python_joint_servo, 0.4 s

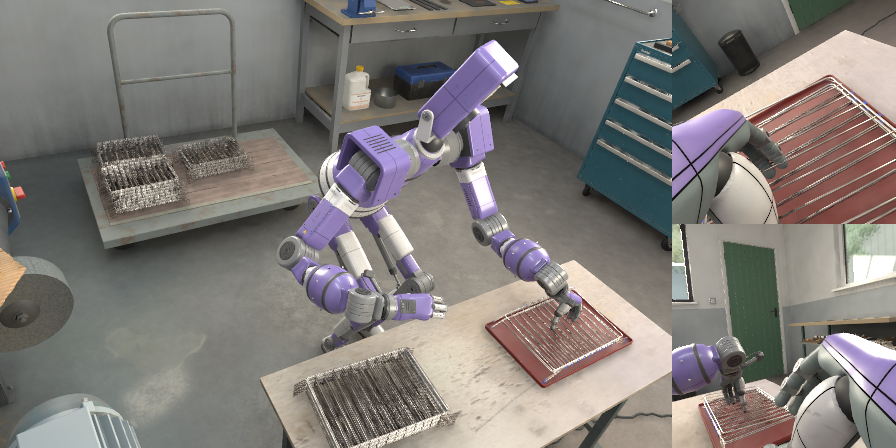R joints 28 41 18 111 114 -70 -26, 429 -216 755, -7 79 -61, 78 43 46, 36, tips 15 21 124, 21 72 126, 4 72 125, -12 73 122. L joints 67 9 -20 80 -21 -101 93, 609 245 580, 13 -2 -99, -16 -99 0, 69, tips 15 -4 125, 21 -89 126, 4 -87 125, -13 -88 121. Torso joints 218. Base. Camera 990 -1088 1738, -59 53 -60, 61 79 10
right.servo_j([0.486, 0.722, 0.312, 1.934, 1.995, -1.213, -0.450])
right.gripper.move(0.036)
right.move_thumb(0.015, 0.021, 0.124)
right.move_index(0.021, 0.072, 0.126)
right.move_middle(0.004, 0.072, 0.125)
right.move_ring(-0.012, 0.073, 0.122)
left.servo_j([1.178, 0.157, -0.354, 1.397, -0.361, -1.762, 1.624])
left.gripper.move(0.069)
left.move_thumb(0.015, -0.004, 0.125)
left.move_index(0.021, -0.089, 0.126)
left.move_middle(0.004, -0.087, 0.125)
left.move_ring(-0.013, -0.088, 0.121)
torso.move(0.218)
base.move(0.000, 0.000, 0.000)

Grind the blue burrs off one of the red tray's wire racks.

right.move_thumb(0.014, 0.021, 0.124)
left.servo_j([1.178, 0.156, -0.356, 1.400, -0.362, -1.765, 1.624])
left.gripper.move(0.055)
left.move_thumb(0.015, -0.019, 0.125)
left.move_index(0.021, -0.080, 0.126)
left.move_middle(0.004, -0.086, 0.125)
left.move_ring(-0.012, -0.087, 0.122)
